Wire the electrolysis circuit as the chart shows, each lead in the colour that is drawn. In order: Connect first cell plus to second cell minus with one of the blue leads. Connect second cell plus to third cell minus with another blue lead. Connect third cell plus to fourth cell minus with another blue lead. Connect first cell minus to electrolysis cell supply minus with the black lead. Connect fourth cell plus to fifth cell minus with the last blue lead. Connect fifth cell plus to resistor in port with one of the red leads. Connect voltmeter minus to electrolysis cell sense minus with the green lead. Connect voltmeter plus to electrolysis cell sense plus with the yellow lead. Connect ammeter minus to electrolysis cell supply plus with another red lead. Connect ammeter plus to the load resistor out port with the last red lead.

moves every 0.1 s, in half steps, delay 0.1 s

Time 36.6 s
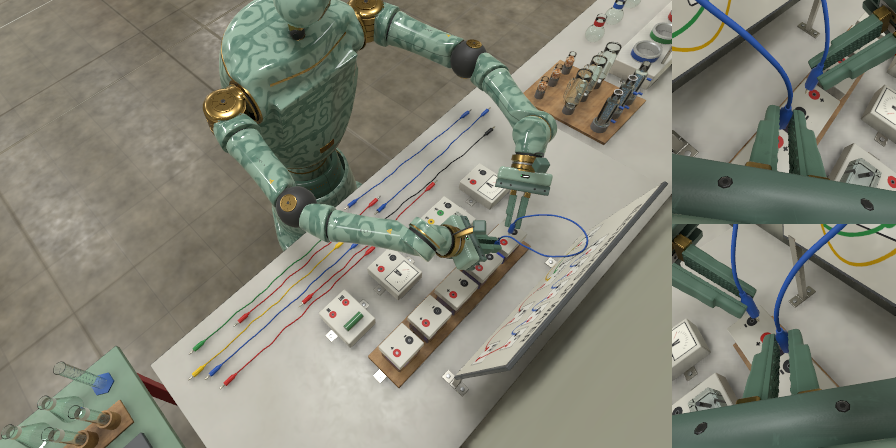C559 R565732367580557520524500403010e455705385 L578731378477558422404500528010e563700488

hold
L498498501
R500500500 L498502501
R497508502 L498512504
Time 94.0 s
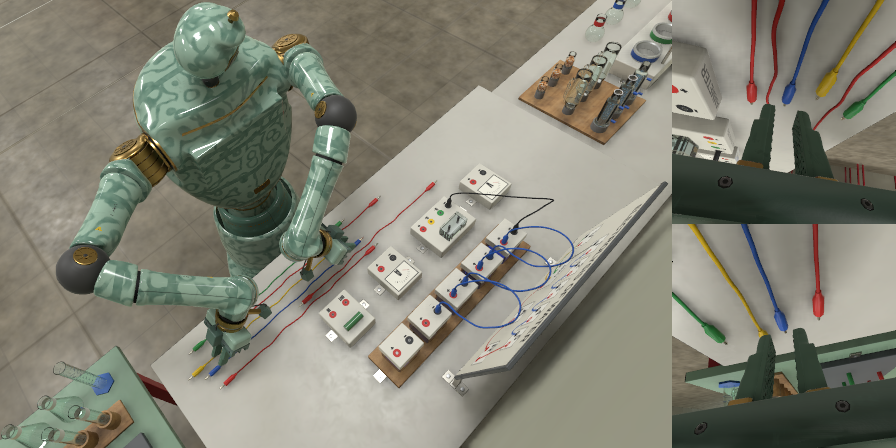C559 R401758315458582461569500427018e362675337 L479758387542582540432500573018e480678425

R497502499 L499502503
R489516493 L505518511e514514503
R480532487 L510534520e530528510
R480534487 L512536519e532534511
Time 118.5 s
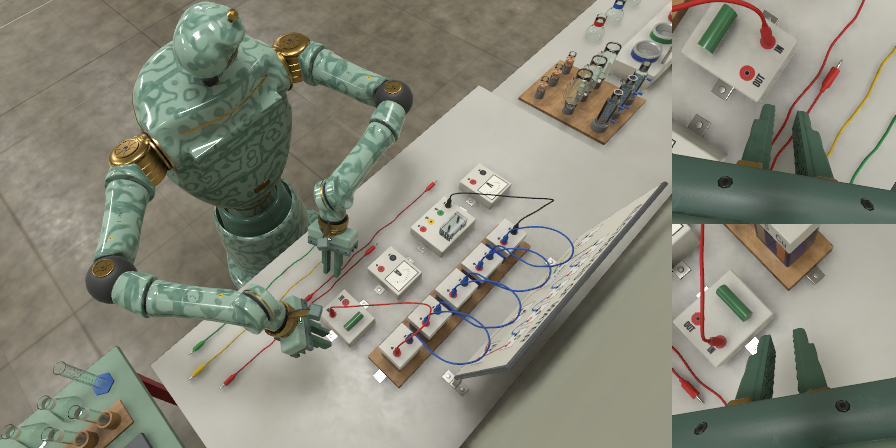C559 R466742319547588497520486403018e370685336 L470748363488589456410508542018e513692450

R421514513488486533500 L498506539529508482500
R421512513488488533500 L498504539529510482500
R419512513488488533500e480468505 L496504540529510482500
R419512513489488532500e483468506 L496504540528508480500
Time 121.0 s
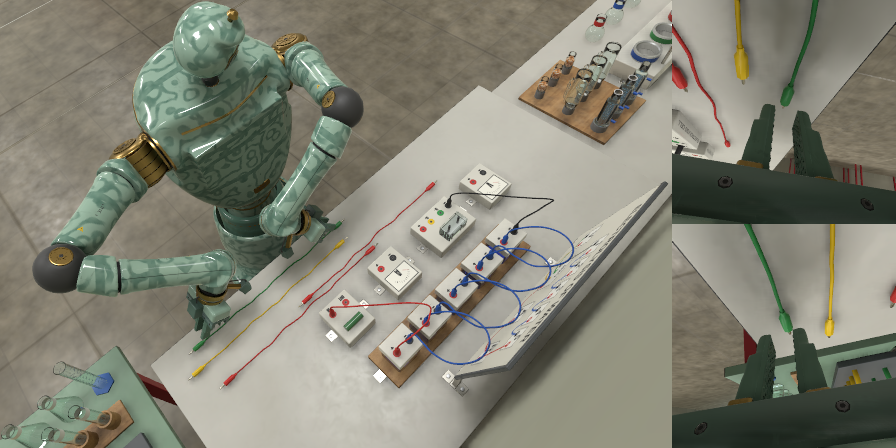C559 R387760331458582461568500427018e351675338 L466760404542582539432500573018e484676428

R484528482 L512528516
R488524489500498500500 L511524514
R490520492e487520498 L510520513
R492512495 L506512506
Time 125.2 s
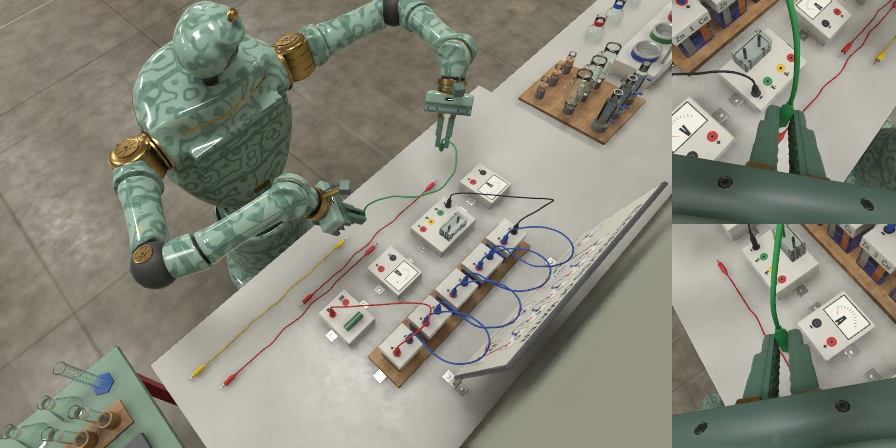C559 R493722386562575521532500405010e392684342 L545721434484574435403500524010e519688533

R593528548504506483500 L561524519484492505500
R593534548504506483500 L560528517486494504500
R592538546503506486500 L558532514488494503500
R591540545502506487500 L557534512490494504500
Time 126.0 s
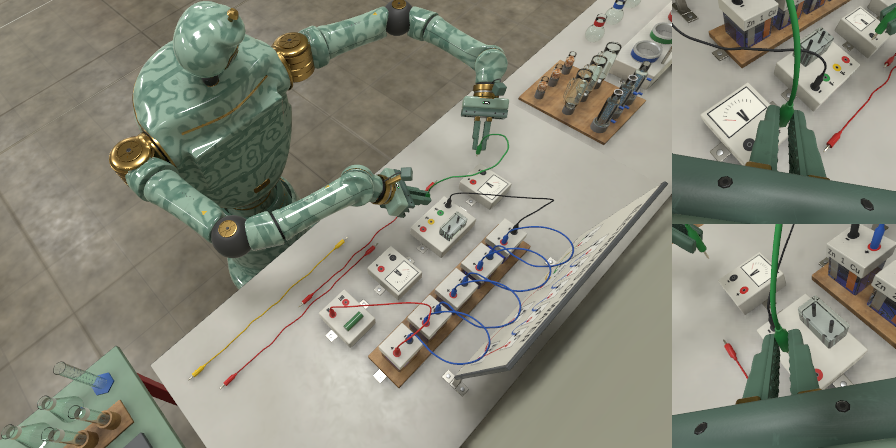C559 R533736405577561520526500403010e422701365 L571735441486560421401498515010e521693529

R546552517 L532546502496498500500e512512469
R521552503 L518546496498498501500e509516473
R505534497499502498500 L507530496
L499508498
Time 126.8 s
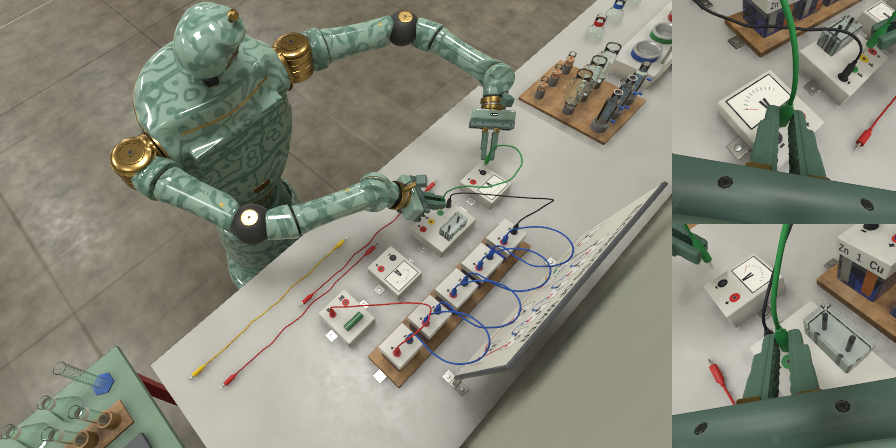C559 R542747408579558519523499403010e429709378 L577746441487557419401497513010e524697522

hold
hold
R499500498 L497496499
hold
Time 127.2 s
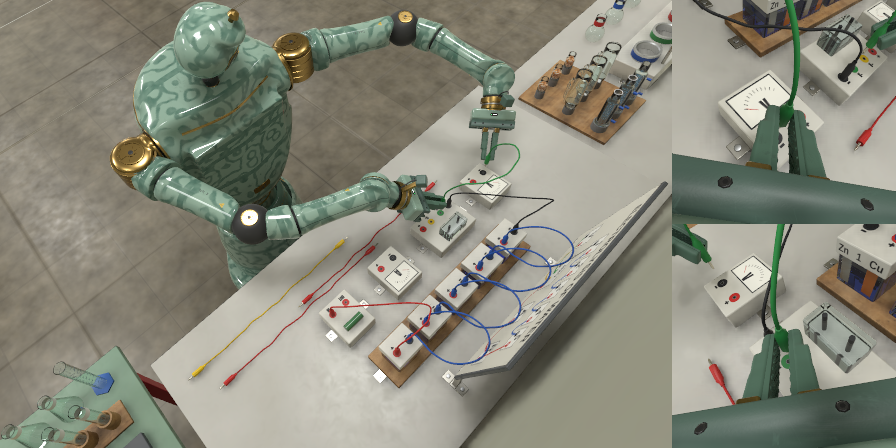C559 R542747408579558519524499403010e429709378 L577746441487557419401497513010e524697522

hold
hold
hold
R493512504 L501522506
R491526508 L503542508
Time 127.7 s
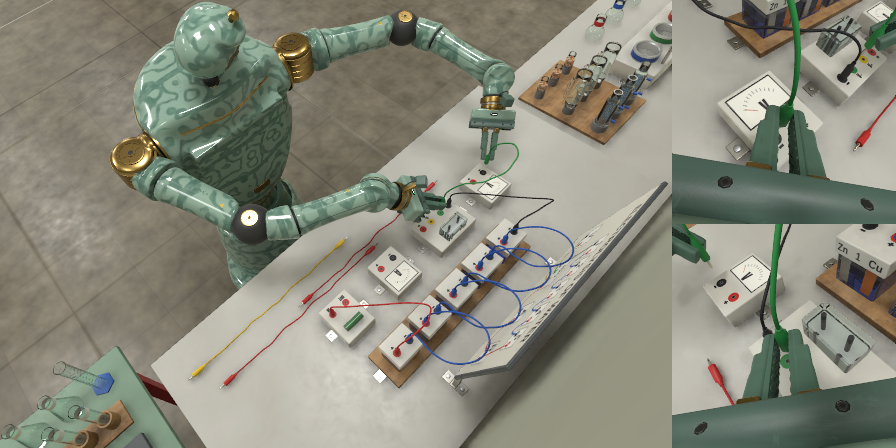C559 R542748408579558519523499403010e429709378 L577746441487557419401497513010e524697522

R495528508 L500538504
R501520506 L497522499
R503514505 L495514496
R504514502 L497514495
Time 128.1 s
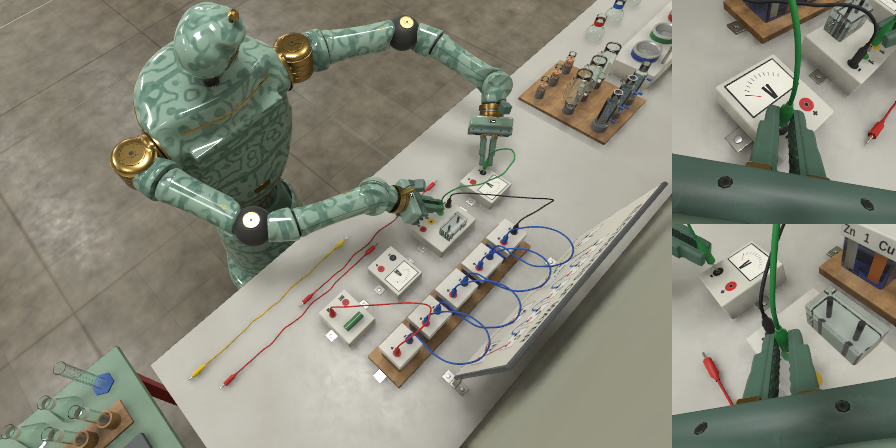C559 R541753409579558519524499403010e428712379 L577753442487557419401497513010e524699520

R501518502 L499516498
R498518501 L500518500
R498512501 L500516500
hold
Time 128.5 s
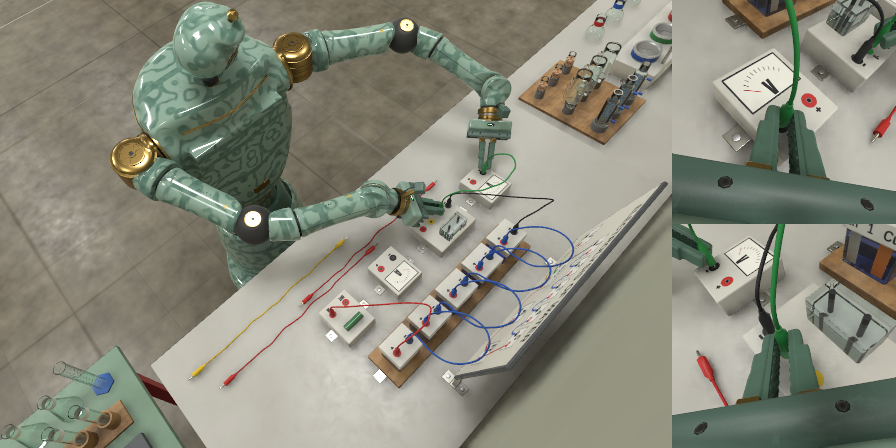C559 R542756410580557518523499403010e429714380 L577756442488557419401497513010e524701519

hold
hold
R498516501500500504500 L500518500504500500500
R497526499501500506500 L500526500
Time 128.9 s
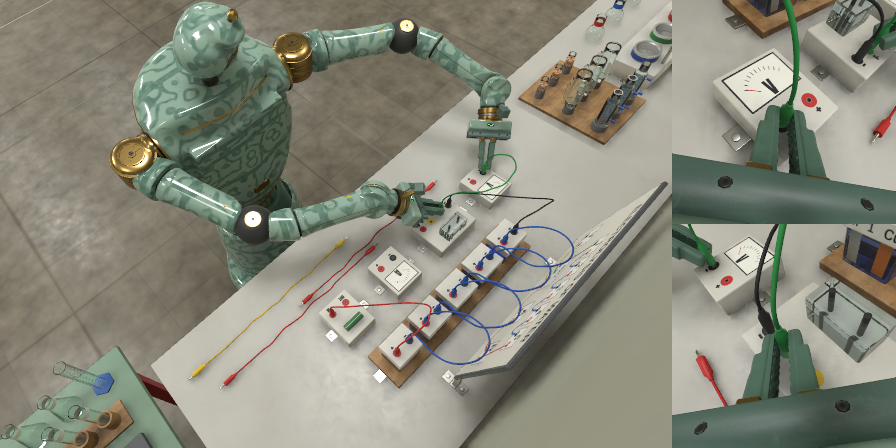C559 R542757410580557519524499403010e429715380 L577756442488557418401497513010e524701519

R497530499501500506500 L501530502507500500500
R497534499501500509500 L501530502
L501530502
hold
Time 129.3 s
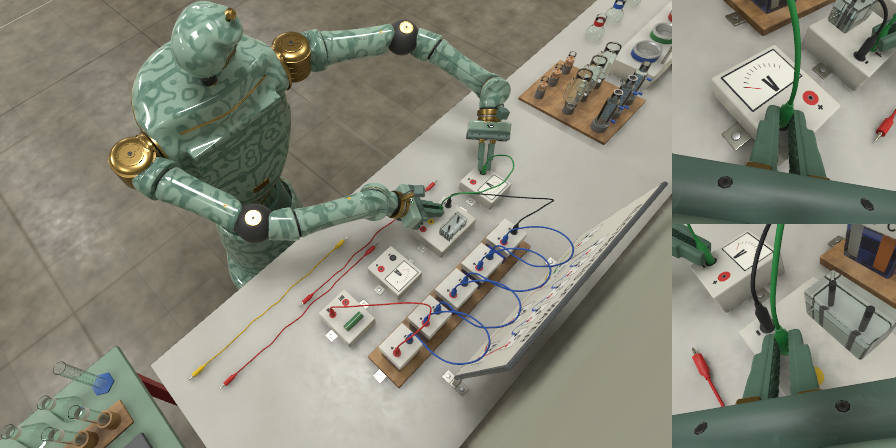C559 R542758410580557519524499403010e429716382 L577757442488557418401498513010e524702518

L501530502510502501500
hold
hold
R497512499500500507500 L501514502504500500500
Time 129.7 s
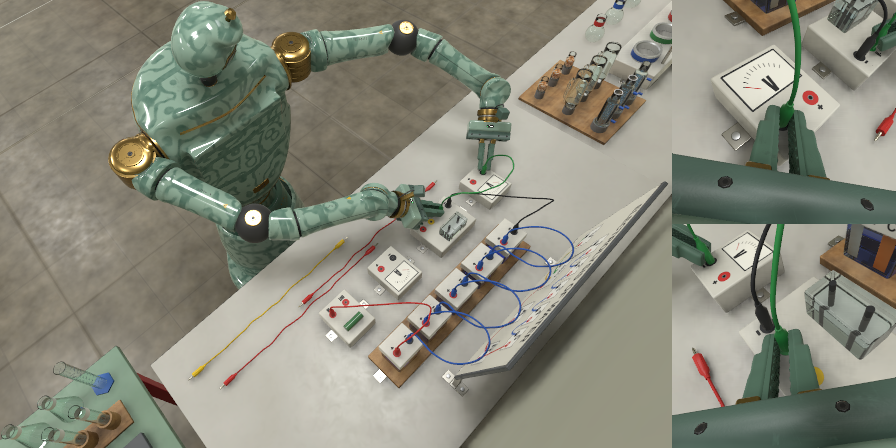C559 R542758410580557519524499403010e429716382 L577757442488557419401498514010e524702518

R498498501499500503500 L500500500502500499500
R498496501 L500496500
hold
hold
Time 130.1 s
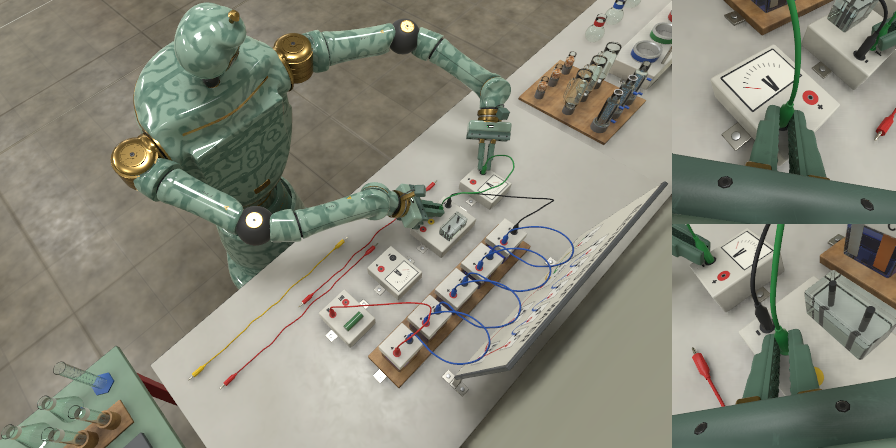C559 R542758410579558519524499403010e429716381 L577757442487557419401498514010e524702519

hold
R497498499500500500510 L500498500498500501510
R497498499500500500508 L500498500498500501508
hold
L498502501
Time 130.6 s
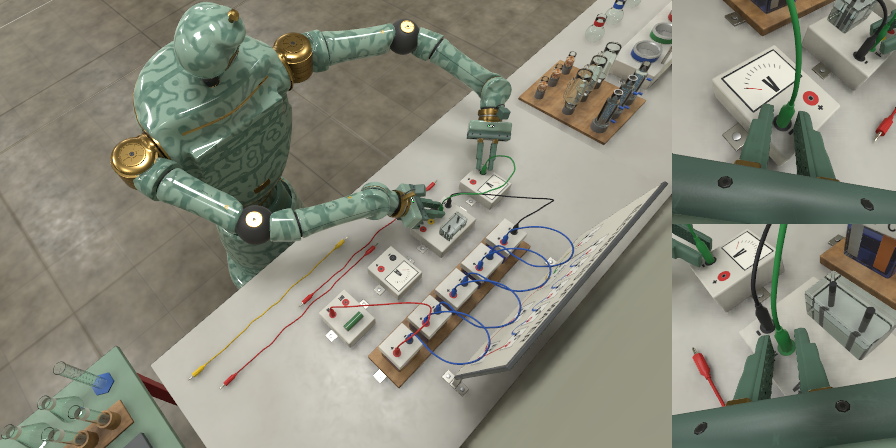C559 R542758410579558519524499403020e429715381 L577757442487557419401497514019e524701519

R496498500 L499498503
R485478498e491484475 L502478515
R471456495 L502456527
R459448488498498501500 L495450529503500498500
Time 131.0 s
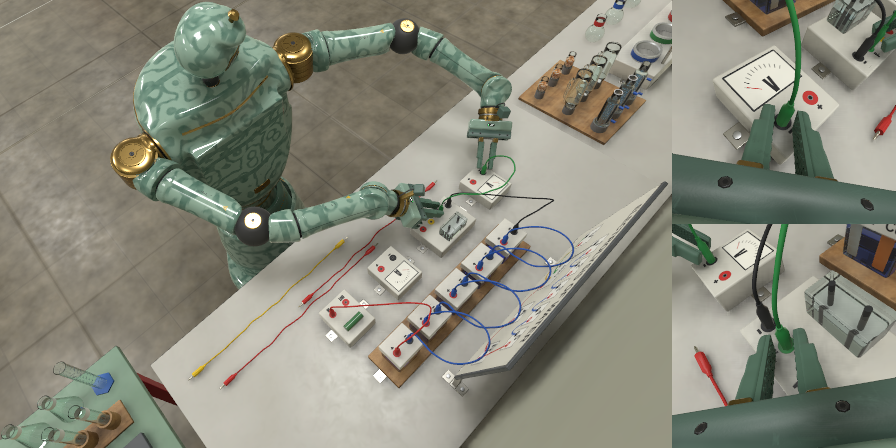C559 R540757409579558519524499403018e428714378 L578755443487557419401497514018e524701520

R449456482497498507500 L484458519507502496500
R431476465492496517500 L460476496516506492500
R413494450487492525500 L438494475525510487500
R403502442486492527500 L427502465527512483500
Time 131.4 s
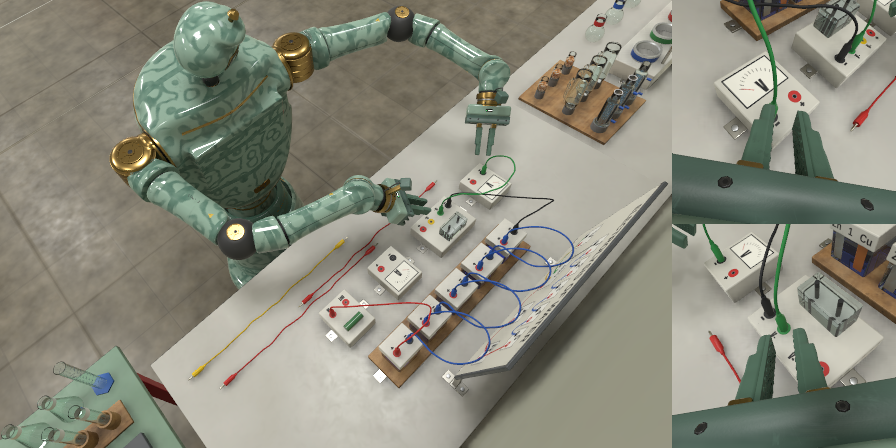C559 R529748405576563518525497403018e422707366 L574747446488562423401500516018e521696527

R399506440486492530500 L423504463529512482500
R399508440484490531500 L423504463530512484500
R401506439484490531500 L425504462528512485500e509478480
R401506439486492530500 L426506464528510485500
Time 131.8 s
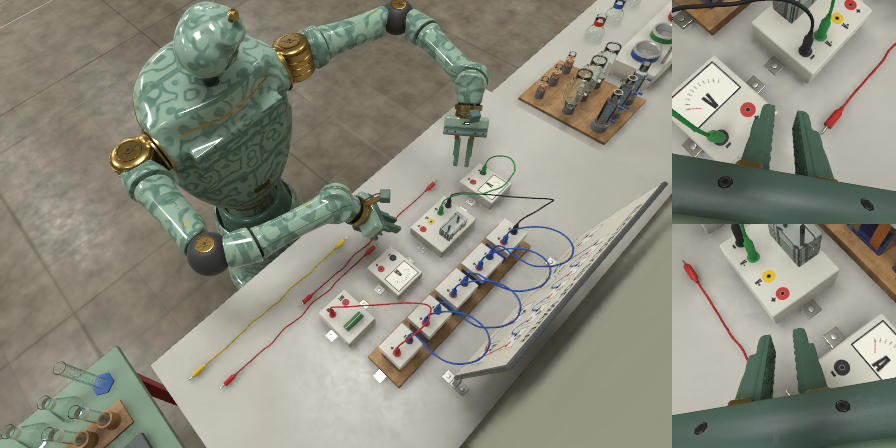C559 R508749392560579514532492405018e410697353 L558748438490579439403507525018e521693529

R399506440486492530500 L427506463529510482500
R398506438484492531500 L427506463530512484500
R400506437484492531500e450452477 L426504464528512485500
R400506437486492530500 L427504463528510485500
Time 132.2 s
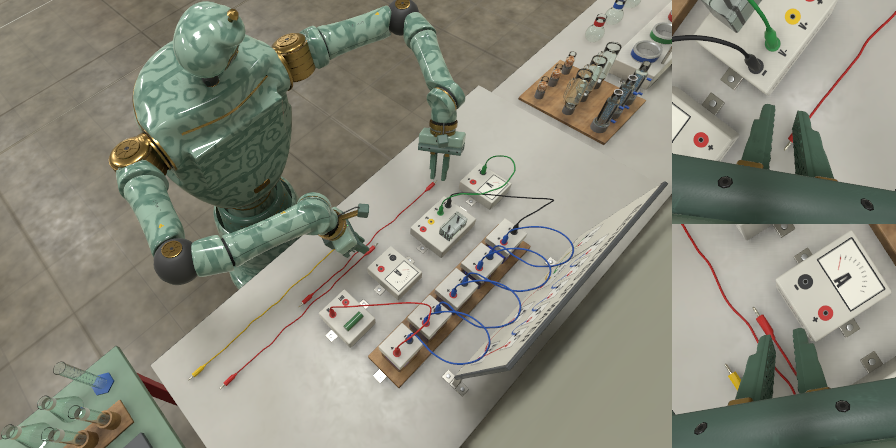C559 R487750379542591507539489409018e399688345 L541749429496591458407512535018e524688521

R398504438486492530500 L427504463528510485500
R400504437486492530500 L428506464527510483500e509462408
R400504437486492530500 L428504464526510484500
R400502437485492528500 L427502463527510486500
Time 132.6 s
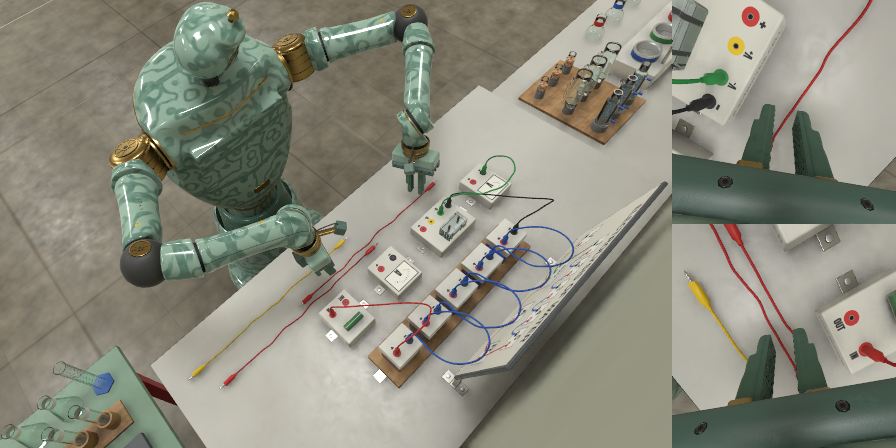C559 R465751365522598499546489412018e388679341 L525750420504597478412514545018e527681503

R400504437485492528500 L427504463527512486500
R400502437485492528500 L429502462527512486500
R400502437486494527500 L429500462527510486500
R400500437486494527500 L428500460526508484500
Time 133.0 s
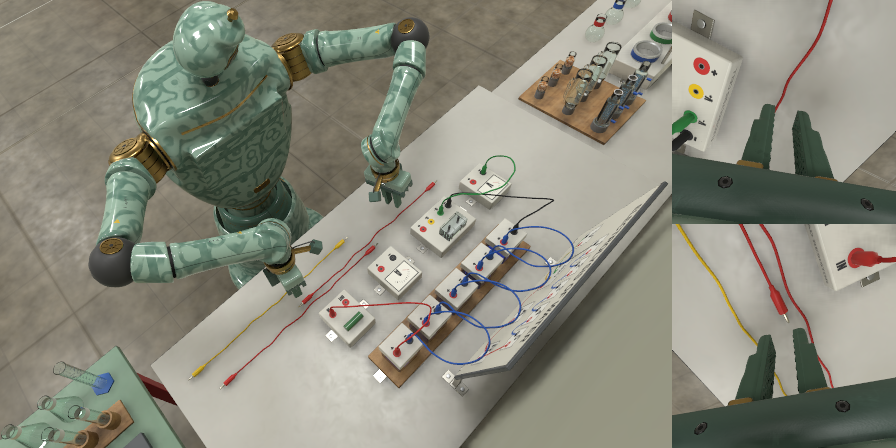C559 R444751352502599489554490416018e377673339 L509751412513599497418513555018e524675479

R400500437486492527500 L428500460524510485500
R400500437486492527500 L428500460525510487500
R400500437486494527500e455494500 L428500460525510487500
R401498434486494527500e445514494 L428500460524510485500
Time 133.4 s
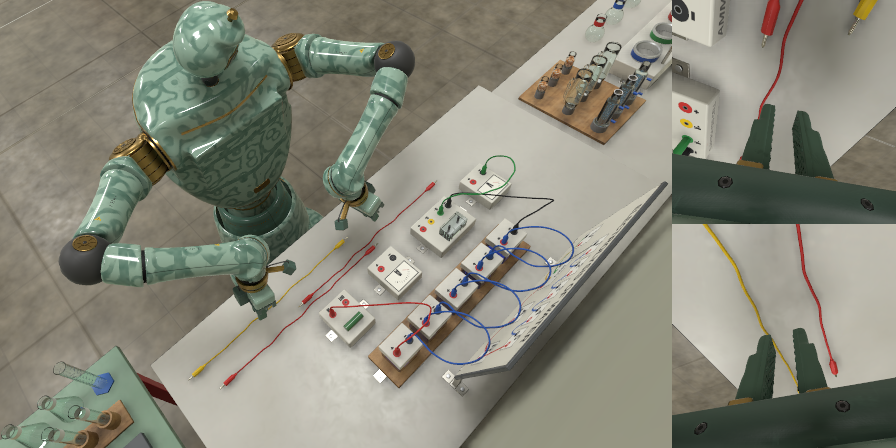C559 R423752338484597479560492420018e366669339 L493752403524596515423510563018e512671454

R402500436486494527500e442522494 L430500459522510486500
R404508440485494526500e450524496 L430506459523510488500
R414516445485494526500 L435516463523508488500
R428528453487494525500 L441528466520508487500
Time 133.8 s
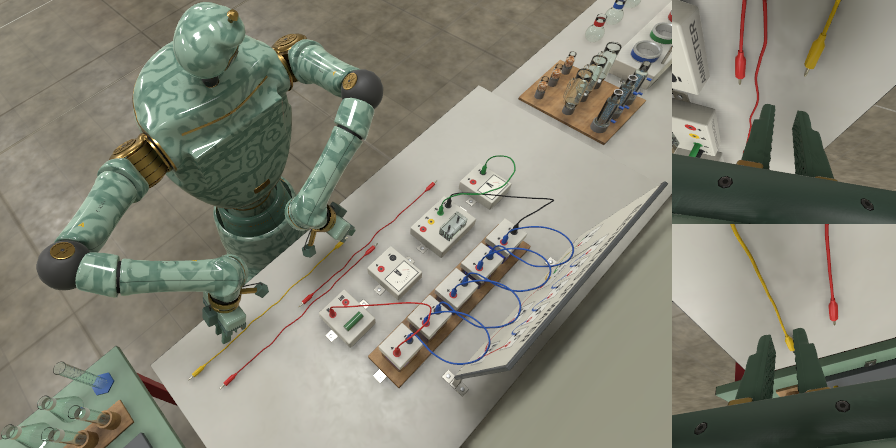C559 R402752325468590469564496424018e353673338 L477753394535589530429504570018e492672434

R445534464489494521500e491522496 L454534472517508489500e422548454
R468524480e495520496 L474524485e458538474
L491508496502502499500e489514493
R501498502498500501500 Le500500500
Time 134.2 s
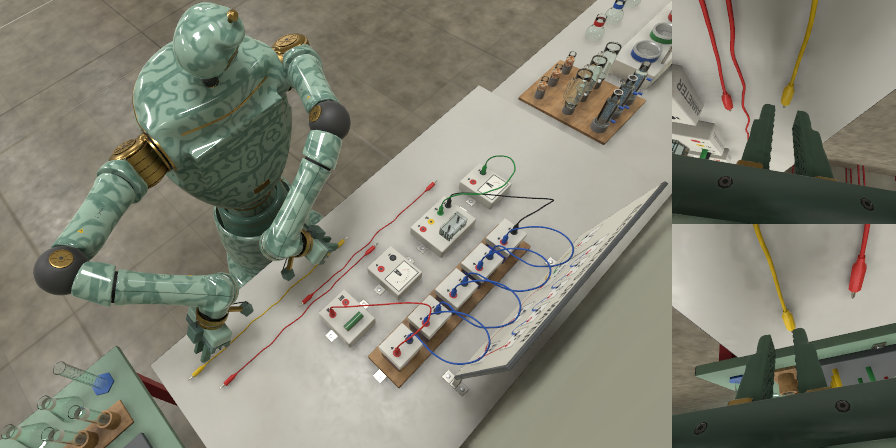C559 R390758317458582462568500426018e350676338 L467759388542582539433500574018e476680423

hold
hold
hold
R498498501
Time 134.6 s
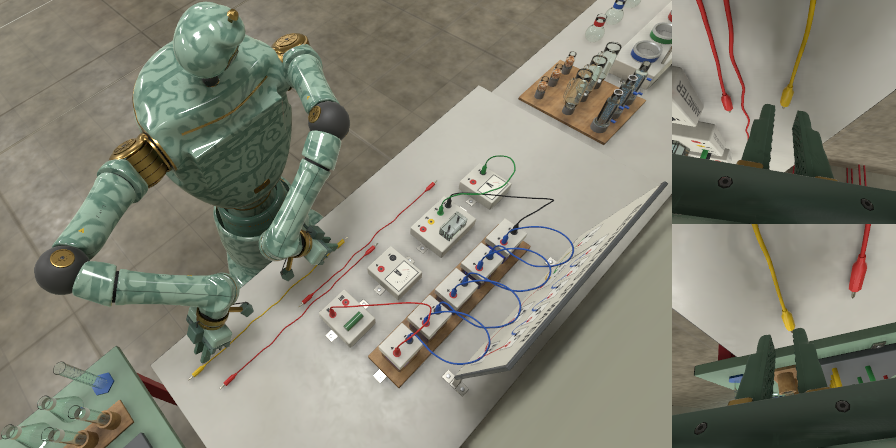C559 R390758317458582461568500426018e351676338 L467759388542582539433500574018e476680423

L501500502
L504502502
hold
hold
L498498501
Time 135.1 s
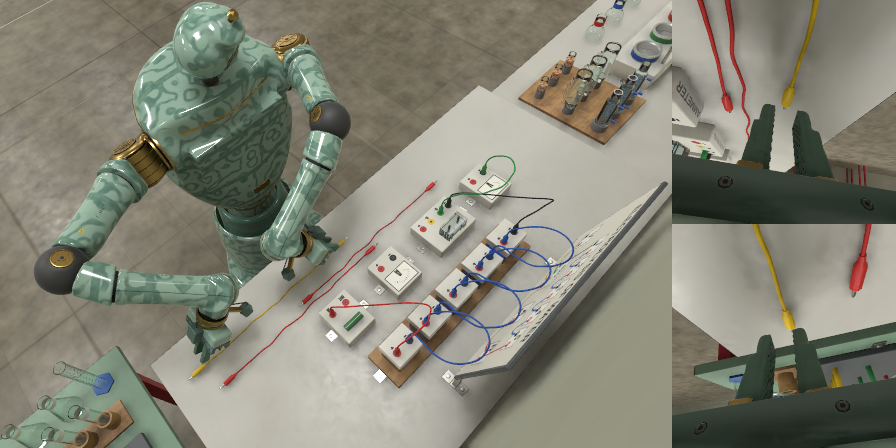C559 R390758317458582461568500426018e350676338 L468759388542582538433500574018e476681423

hold
R496508493 L501508506e511512503
R487524482500496500500 L511524517500496500500e524528504
R484534477 L514532519e528530506
R485532479500496500500 L513528518e522526505
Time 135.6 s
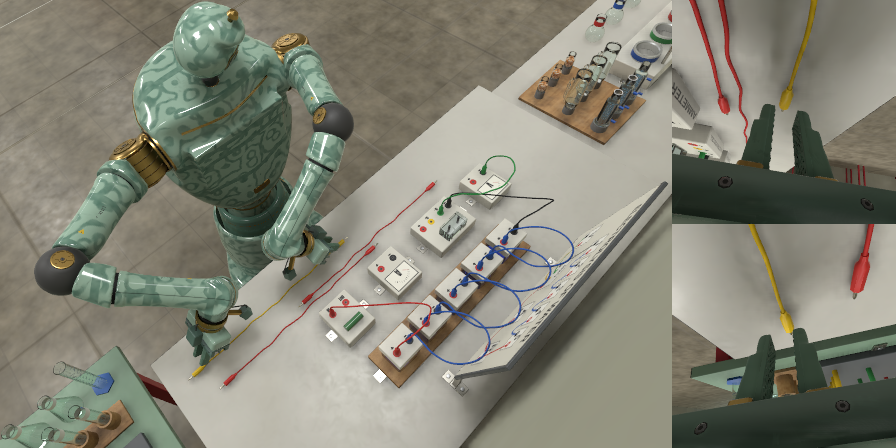C559 R388761315458582461568500427018e350678338 L469762390542582539432500573018e479683424

R488528484 L511524514500498500500e515516505
R488524489 L509520511e509512504
R490516492e490518499 L505516509
L503506505
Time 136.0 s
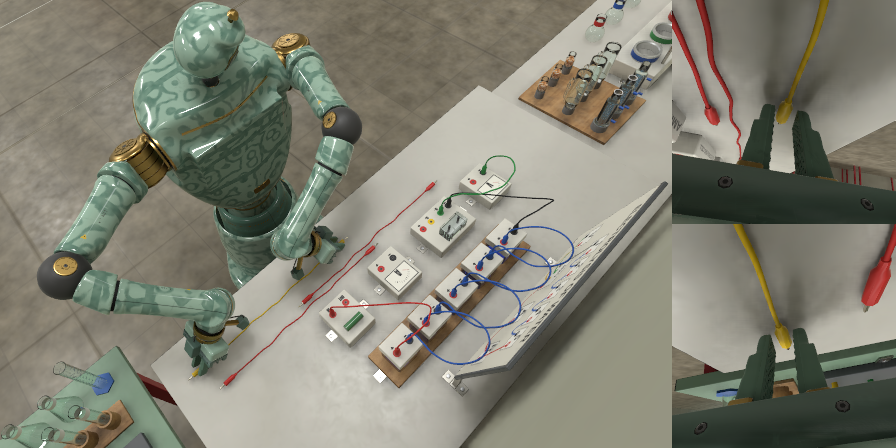C559 R385767311459582460569500428018e348681337 L471767393541582540431500572018e482687425

R498500501
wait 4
R501500502
hold
R501498502
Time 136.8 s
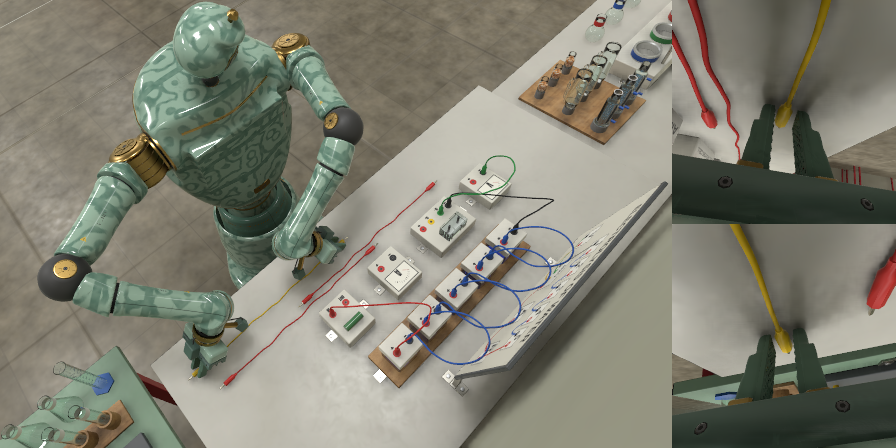C559 R385769311459582460570500428018e347683337 L472768393541582540431500572018e483688425

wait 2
R501500502
R500502500500500500482 L500500500499500498482
hold
R500502500
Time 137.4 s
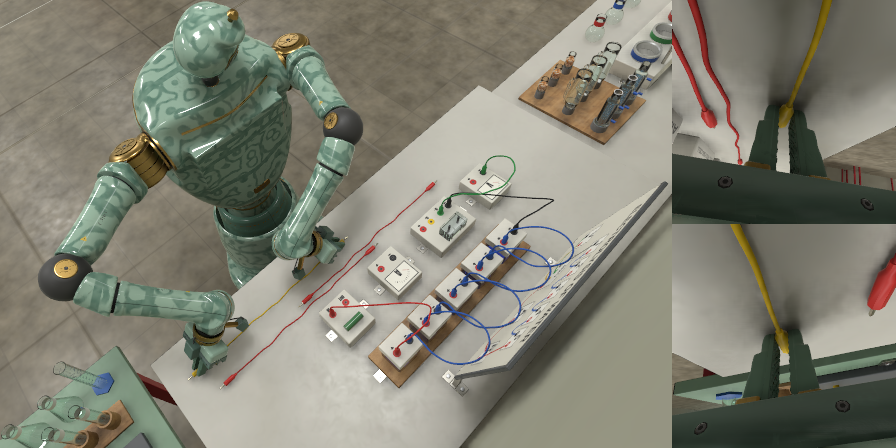C559 R385769311458582460569500428010e348683337 L472768393542582540431500572011e483688425

hold
R501496502 L501496502
R506468506506502494500 L502468503494496506500
R511436510510506486500 L503438505489490512500
R514418515514508484500e452484513 L501420506483486515500
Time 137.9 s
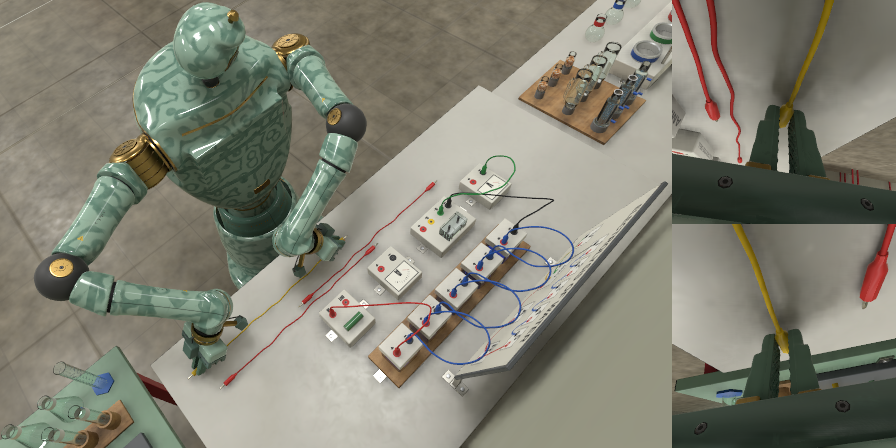C559 R386764312461584463569500427010e346682337 L472764393539584538429501571010e485686426

R515416517516508483500 L504418507483484515500
R519418519517508482500 L510418508482484516500
R529418527516508481500 L513422513480484517500
R541426540517508478500 L521430522477482516500
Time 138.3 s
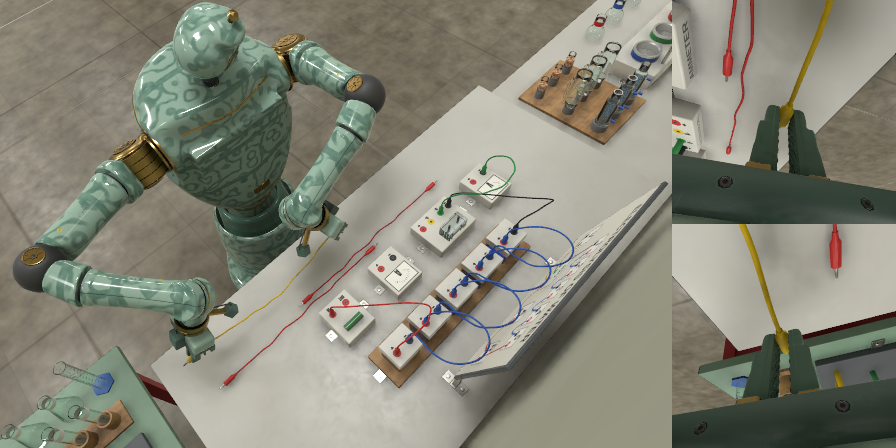C559 R390746315471593475564500423010e337678340 L474746395524593529421501562010e496675436

R551436548519508477500 L529438527476482515500
R556442552520510476500 L532444529474482516500
R560444555519510474500 L532448529473480514500
R564450557516510473500 L535450530473480514500
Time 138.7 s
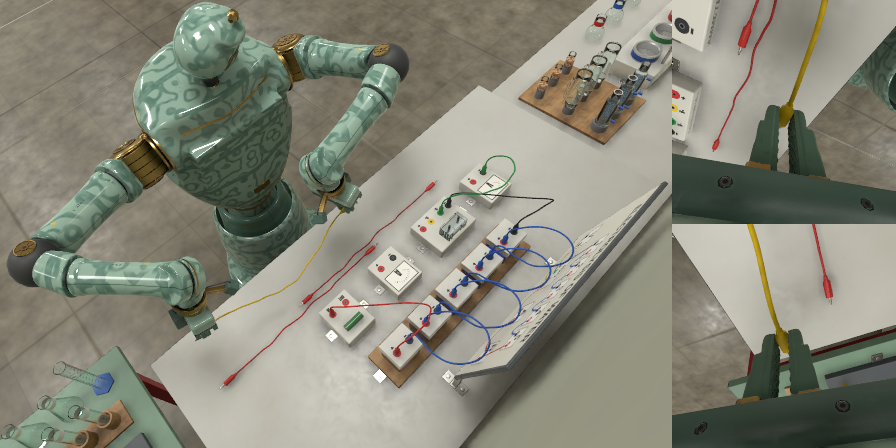C559 R402733326487599490558499419010e337674341 L481732400510599513413502550010e510669452

R568454557516510473500 L539454532473480514500
R574460558516510473500 L545462531472482512500
R580466561518510472500 L549468531471482511500
R587474561518508472500 L552472531470480509500
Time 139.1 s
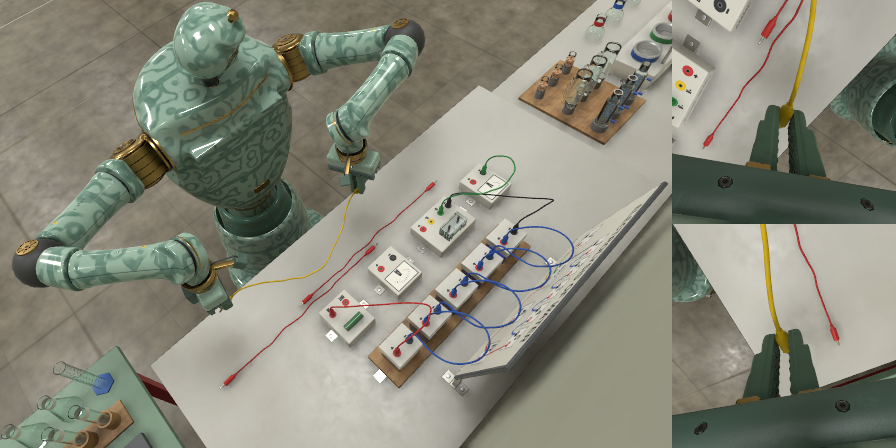C559 R417723338506600502552498415010e341673341 L490723407500600492407503536010e521670473

R592478561515508472500e540504489 L558478532472480508500
R596484563515510472500e544504491 L562484532472482508500
R598488564514510473500 L564488531471482506500
R599494561514510473500 L563492529473482505500
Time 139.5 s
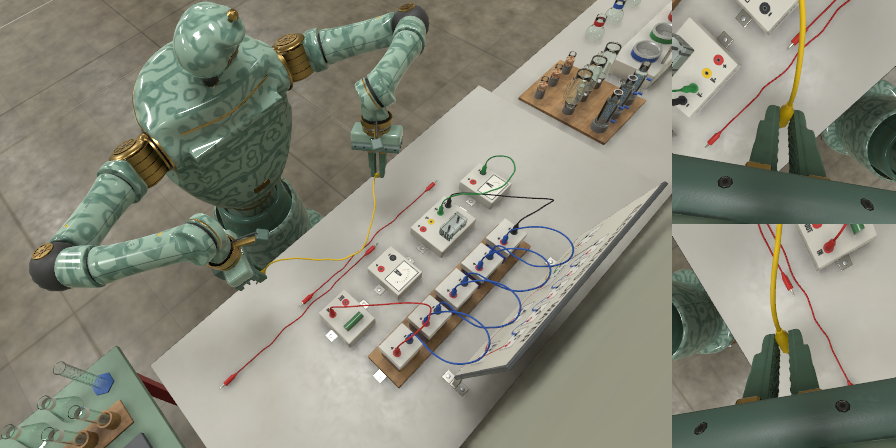C559 R437719351526596512546499411010e350674339 L504718414497595470402503521010e526676495

R599496561514510473500 L565494528473484505500
R599500561512508474500 L565498528472484503500
R601504560512508474500 L567502529473482502500
R601506557510508475500 L566506527476484503500
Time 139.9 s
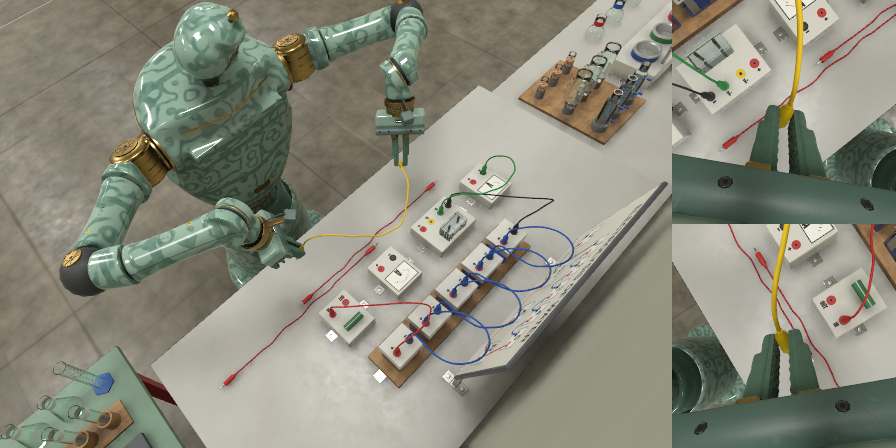C559 R458718364544588518540499408010e363677337 L518717420500587451400503507010e525684515

R600508556510508475500 L565508526476486503500
R600512556509508476500 L564510524478486502500
R598516555508508479500 L564512524478486502500
R598520552506508480500e578526520 L565516521479486501500
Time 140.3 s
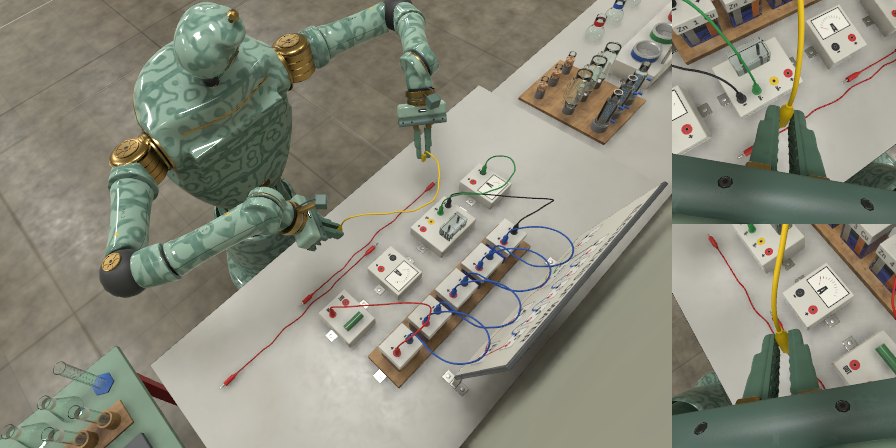C559 R480720376559578521534499406010e378683338 L533719426505577437400502495010e520690530

R598522552506508480500e577528525 L564520519481486500500
R597528550506506482500e578534531 L560524517484488501500
R596532549505506485500 L559526515486490500500
R595536547503506486500 L560530513486490500500
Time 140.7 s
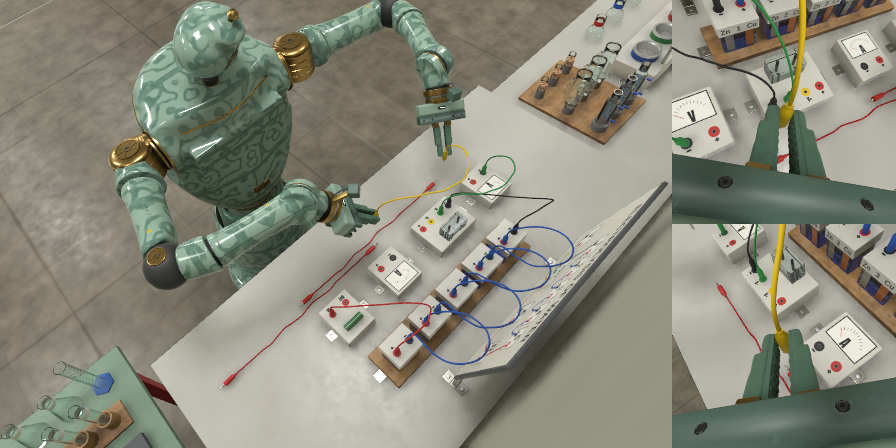C559 R501725387569569521529500404010e395689343 L547724430511568428401500485010e516692537

R594538545503504486500 L560534513488490500500
R593540544502504487500 L557536512490492499500
R592540542502506487500 L556536510490492499500
R586544541502506487500 L550538509490492499500
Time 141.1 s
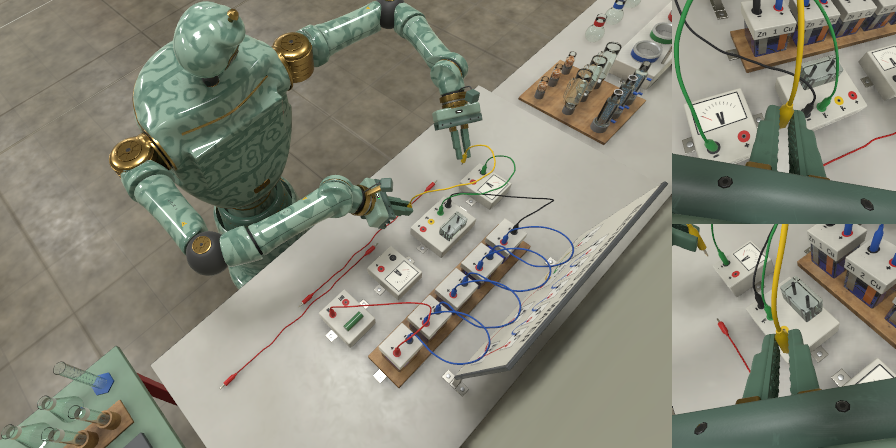C559 R521733396576562520526500404010e412697354 L560732433516562423402499479010e516694538

R573546535501504490500 L545540508490494499500
R547550518 L530546503
R524552504 L515548498497498499500
R507534500 L505530497
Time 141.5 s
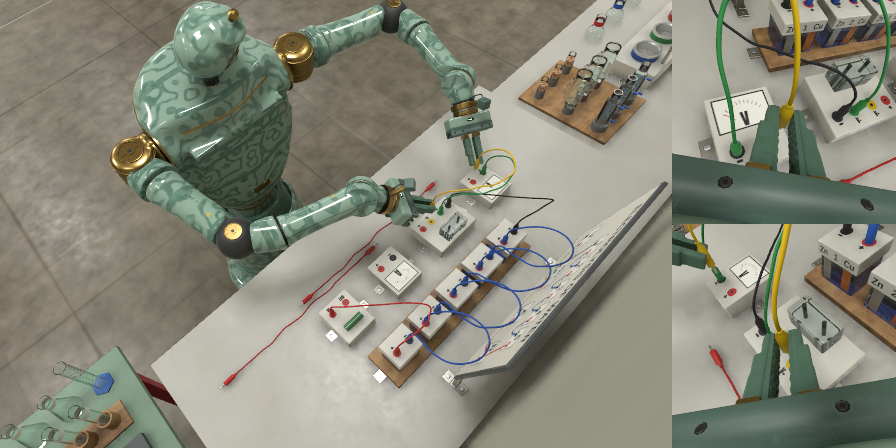C559 R535743402579558519524499403010e423706367 L569742434519558421403498475010e517696536

R500512500
L498498501
hold
hold
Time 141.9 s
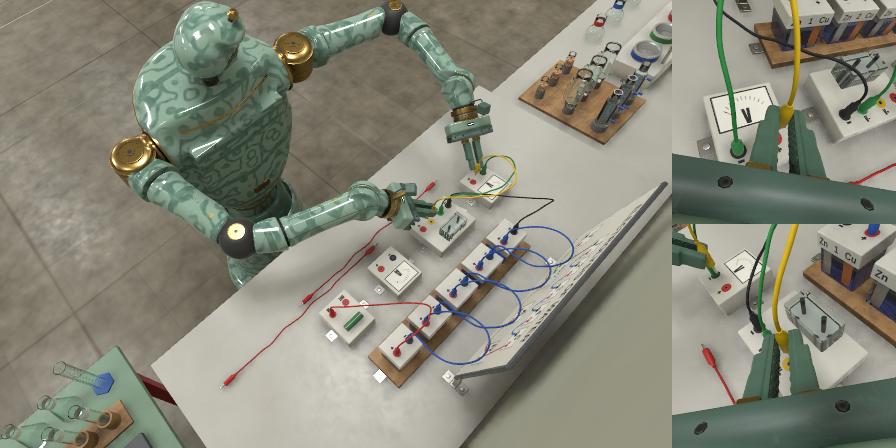C559 R535746402579558519524499403010e423708368 L570745434520557421403498475010e517697535

hold
R498500501 L497498499
hold
L497498499
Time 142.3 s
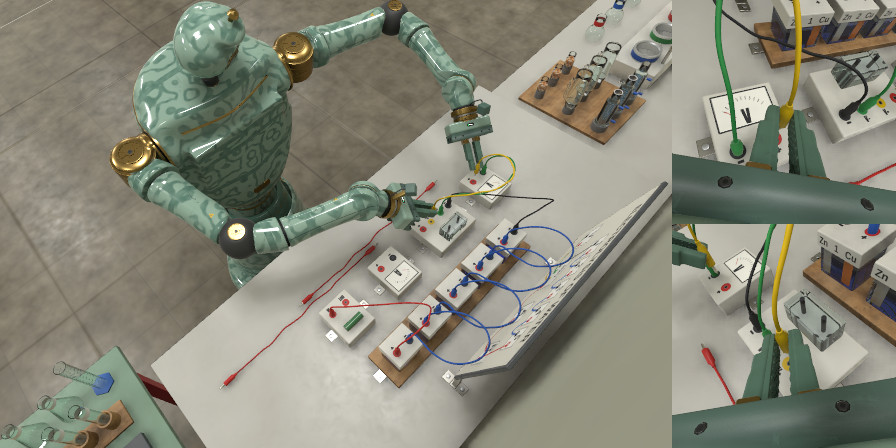C559 R535746402579558519524499403010e423708368 L569745434520558421403498475010e517697535

hold
hold
hold
R495518503 L499520506494500499500
R491534505 L499538510492500498500
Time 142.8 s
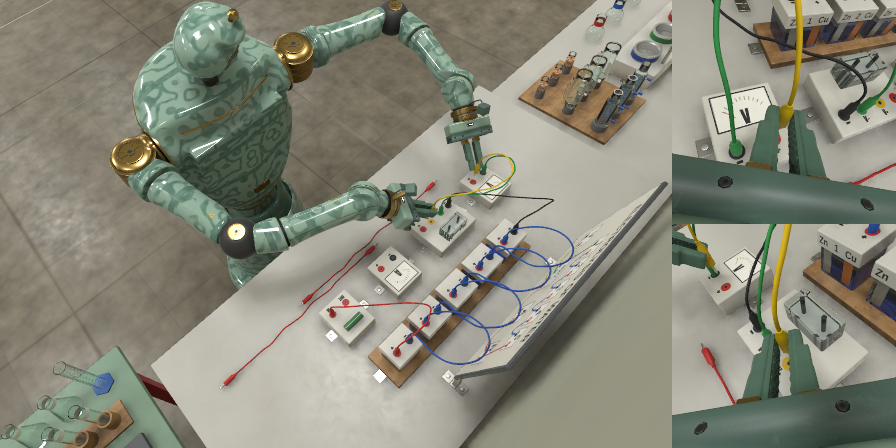C559 R535746402579558519524499403010e423708368 L569745434520558421403498475010e517697535

R496532505 L500534507
R502520503 L500520500
R502514503 L498514497
R502514503 L498514497
